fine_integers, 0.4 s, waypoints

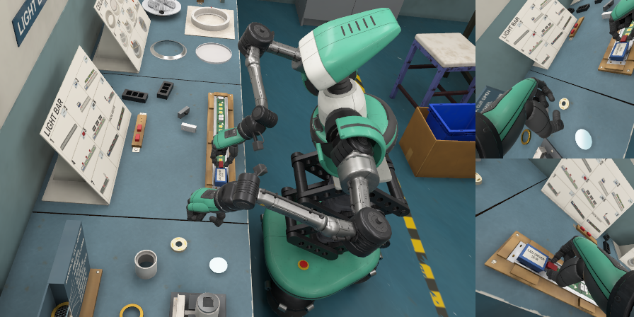R 474 140 824, 2 -1 -100, 100 -2 2, 7, tips 15 32 124, 15 62 126, 6 45 63, -10 41 56, -22 42 51. L 523 443 920, -1 0 -100, -83 56 1, 11, tips 17 -29 106, 18 -65 108, 7 -44 74, -10 -40 66, -21 -39 59. Base. Camera 569 1168 1852, -10 -71 -69, -99 2 12
47426,14032,82434,22283,21843,192,671,1493,3173,12436,1521,6209,12585,640,4480,6255,-1017,4144,5625,-2197,4155,5114,52322,44279,92016,14741,-27693,-90,1070,1747,-2871,10618,1763,-6502,10755,657,-4379,7384,-1010,-4020,6591,-2129,-3945,5914,0,0,0

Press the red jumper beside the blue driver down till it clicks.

49126,13920,83737,22208,22180,-69,1157,1497,2799,12437,1484,6593,12583,645,4399,7180,-1014,4018,6362,-2118,3968,5779,52310,44274,92034,14743,-27695,-89,1100,1831,-2804,10633,1724,-6470,10744,656,-4387,7399,-1017,-4018,6601,-2117,-3934,5953,-14,-54,-2
